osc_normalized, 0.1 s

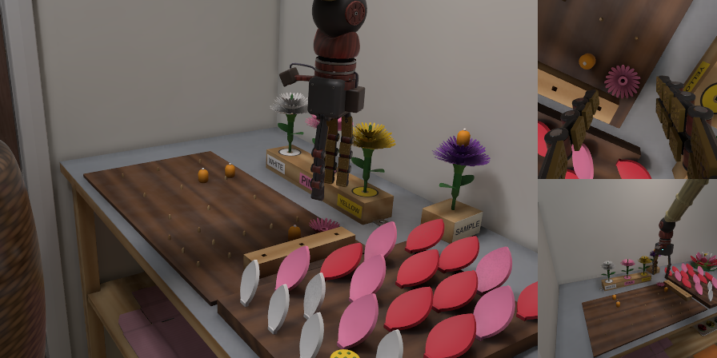R 626 -244 104, 0 1 -100, 99 16 0, 64. Camera -208 -734 489, 75 55 -37, 60 -80 3

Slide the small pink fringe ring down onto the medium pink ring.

[-0.009, 0.000, -0.055, 0.001, -0.001, -0.023, 0.03]
